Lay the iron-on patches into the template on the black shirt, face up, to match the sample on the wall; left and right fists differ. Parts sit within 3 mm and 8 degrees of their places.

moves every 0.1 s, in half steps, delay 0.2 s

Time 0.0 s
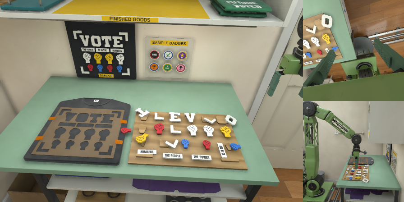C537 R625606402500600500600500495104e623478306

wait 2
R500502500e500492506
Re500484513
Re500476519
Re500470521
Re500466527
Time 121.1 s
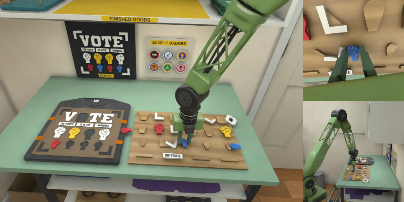C537 R535658389500600500599500511029e575491356

R492484500
hold
hold
hold
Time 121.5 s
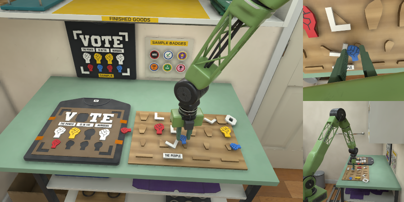C537 R534654389500600500599500511029e577489354

R487496500
R473490500
R453486498500502500500
R432486498500504500500
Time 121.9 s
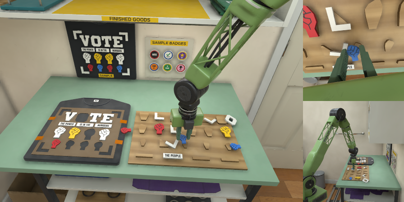C537 R532653389500600500599500511029e576489353

R407488496
R392492496500504500500
R386494496
R384496495500502500500
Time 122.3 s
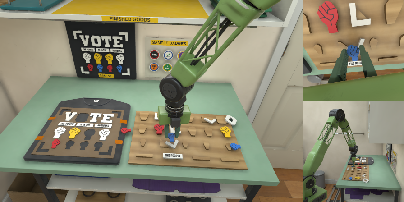C537 R516650389500600500600500509029e568493350

R385500498500504500500
R384500497
R386500496499502502500
R386502496499502502500
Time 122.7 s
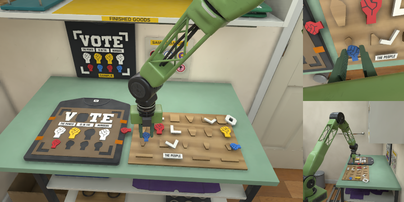C537 R491650388501600500600499506029e555501348

R385502498501504503500
R385502498
R384500495499504502500
R384502497
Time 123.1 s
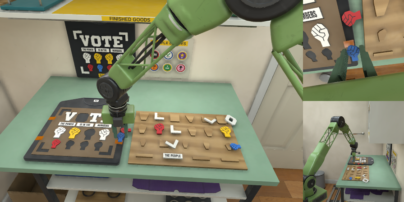C537 R470650387501600500600499504029e545508347

R386506496500502500500
R389510495502502501500
R398518498501504503500
R413522498
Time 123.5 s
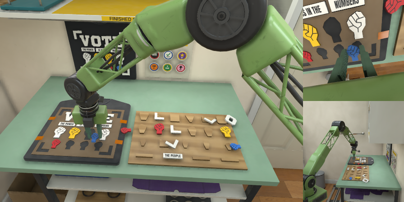C537 R442650386501600500600499502029e528525346

R435524499500504500500
R453524498
R471518499
R485512500
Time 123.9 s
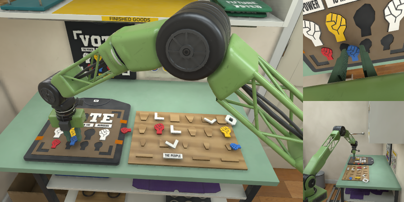C537 R425655385501600500600499499029e518538346

R494504500
hold
hold
hold
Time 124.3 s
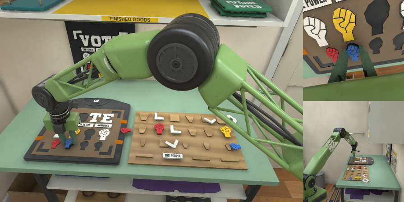C537 R422657385501600500600499499029e516540346

R500504500499502502500
R501508503
R501508503
R500508500
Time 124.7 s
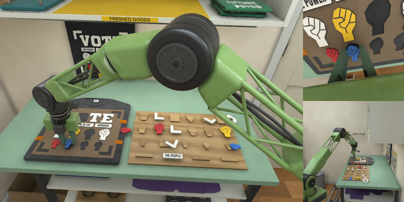C537 R422658386500600500600500498029e517540347

R498506499
R500504500
R500502500
hold
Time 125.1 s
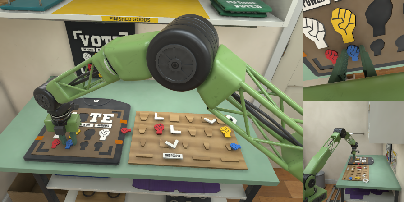C537 R422659386500600500600500498029e516541347

hold
hold
R500500500500500500505
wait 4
R500500500
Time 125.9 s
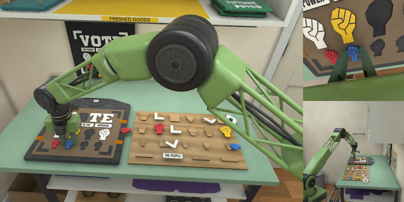C537 R422659386500600500600500498030e516541347

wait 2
R500490500
R502480501500496500500
R510472503500484500500
R520470508500470500506
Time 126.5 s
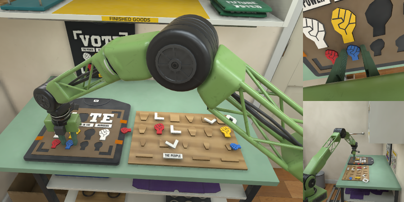C537 R422658386500600500600500498034e517540347

R539472514500452500500
R557478520500440500500
R576486526500434500500
R590490532500434500500
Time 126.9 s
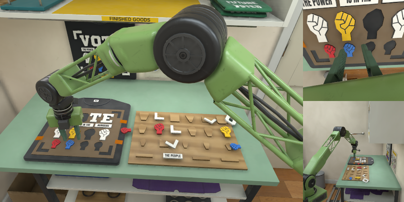C537 R428652388500600500597500526040e523532348

R594494534500434500500
R594500534500434500500
R595504532500432500500
R594506534501432498500
